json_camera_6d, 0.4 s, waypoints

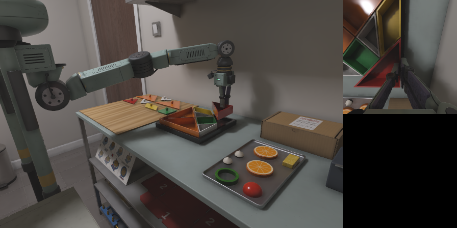R 242 -47 929, 6 94 33, 73 -27 63, 3. Base. Camera 369, -6 -94 -33
{"arm": {"position": [0.242, -0.047, 0.929], "rotation": [-0.679, -0.206, 0.705, 0.732, -0.266, 0.628], "gripper": 0.003}, "base": [0.000, 0.000, 0.000]}

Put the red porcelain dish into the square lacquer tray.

{"arm": {"position": [0.243, -0.045, 0.930], "rotation": [-0.678, -0.205, 0.706, 0.732, -0.264, 0.628], "gripper": 0.000}, "base": [0.000, 0.000, 0.000]}
